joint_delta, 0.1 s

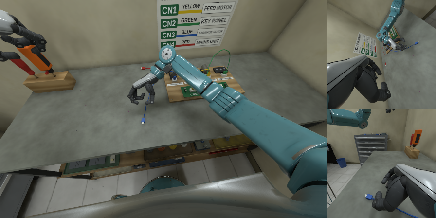R joints 69 6 -47 65 94 -90 -17, 472 38 866, -64 14 -76, 21 98 0, 16, tips 17 25 107, 17 68 108, 7 44 74. L joints 91 64 -39 112 94 -88 -24, 502 288 1092, 34 16 -93, -43 90 0, 14, tips 17 -26 106, 18 -67 108, 6 -44 74. Torso joints 209. Base. Camera 181 -11 1250, 56 -8 -83, -15 -99 0

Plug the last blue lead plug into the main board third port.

R449516488560481528513499t500500500i500500500m500500499 L500500500500500500500501t499500501i500499500m500500500 B500500500
